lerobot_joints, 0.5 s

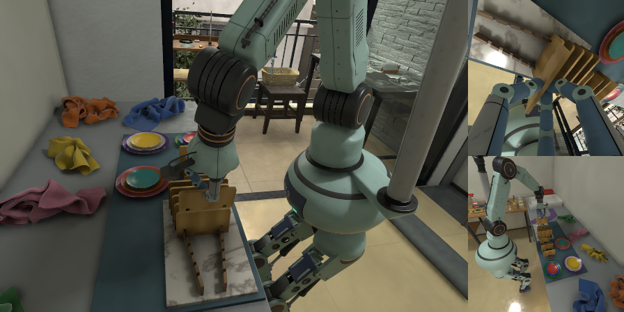R joints -35 14 109 -20 61 137, 353 185 183, -1 -27 -96, 0 -96 27, 1, tips 0 -13 146, 6 4 145, -5 4 145. Torso joints 243. Base. Camera 439 627 548, -24 -81 -53, -97 23 9
{"j1.pos": -35.0, "j2.pos": 14.0, "j3.pos": 108.6, "j4.pos": -20.4, "j5.pos": 60.7, "j6.pos": 137.1, "grip.pos": 1, "thumb_x.pos": 0.0, "thumb_y.pos": -12.6, "thumb_z.pos": 146.1, "index_x.pos": 5.9, "index_y.pos": 4.1, "index_z.pos": 145.1, "middle_x.pos": -5.0, "middle_y.pos": 4.0, "middle_z.pos": 145.4, "t1.pos": 243.3, "forward.pos": 0.0, "left.pos": 0.0, "turn_left.pos": 0.0}

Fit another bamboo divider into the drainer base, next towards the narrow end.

{"j1.pos": -35.9, "j2.pos": 20.7, "j3.pos": 109.5, "j4.pos": -22.3, "j5.pos": 54.3, "j6.pos": 141.2, "grip.pos": 3, "thumb_x.pos": 0.0, "thumb_y.pos": 2.9, "thumb_z.pos": 137.7, "index_x.pos": -11.3, "index_y.pos": -6.4, "index_z.pos": 132.5, "middle_x.pos": 12.5, "middle_y.pos": -6.7, "middle_z.pos": 131.9, "t1.pos": 243.3, "forward.pos": -0.2, "left.pos": -0.1, "turn_left.pos": 0.0}
